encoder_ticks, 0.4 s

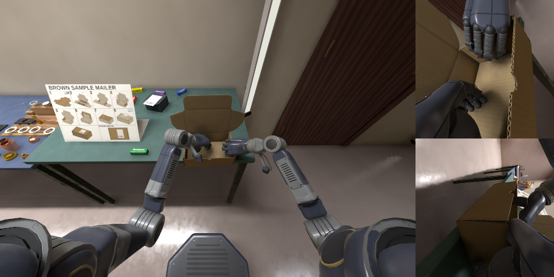R joints 53 34 -67 90 70 -63 -105, 538 -117 809, 66 14 -74, -20 98 0, 13, tips 20 32 123, 25 61 125, 4 61 124, -12 60 121, -27 62 109. L joints -9 25 -8 88 18 -77 -35, 530 33 798, 13 8 -99, -63 78 -2, 64, tips 14 -7 124, 21 -86 125, 4 -85 125, -13 -86 122, -28 -88 109. Torso joints 523. Base. Head 0 49. Camera 106 1 1382, 66 0 -75, 0 -100 0
2649,2436,1290,3067,2840,1329,858,13,20,32,123,25,61,125,4,61,124,-12,60,121,-27,62,109,1948,2337,1955,3054,2252,1170,1652,64,14,-7,124,21,-86,125,4,-85,125,-13,-86,122,-28,-88,109,523,0,0,2048,2048,2602

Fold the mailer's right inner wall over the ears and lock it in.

2618,2472,1303,3036,2873,1346,840,16,15,31,124,22,62,126,4,63,125,-13,63,121,-28,65,109,1954,2322,1959,3043,2263,1190,1634,62,15,-9,125,21,-85,125,4,-85,125,-13,-86,122,-28,-88,109,522,0,0,2047,2046,2602
